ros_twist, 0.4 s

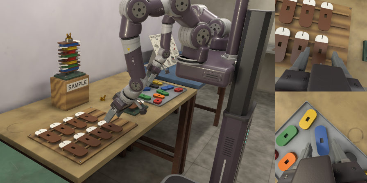R 464 -170 838, 30 39 -87, 79 -61 -1, 57. L 311 380 853, 53 -1 -85, -1 -100 0, 65. Base. Camera -276 1169 1347, 48 -80 -35, -84 -53 7

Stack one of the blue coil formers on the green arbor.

right_twist: {linear: {x: 0.004, y: 0.000, z: -0.068}, angular: {x: 0.00, y: 0.01, z: -0.02}}
right_gripper: {position: 0.057}
left_twist: {linear: {x: 0.000, y: 0.000, z: 0.000}, angular: {x: 0.00, y: 0.00, z: 0.00}}
left_gripper: {position: 0.065}
cmd_vel: {linear: {x: 0.000, y: 0.000}, angular: {z: 0.000}}
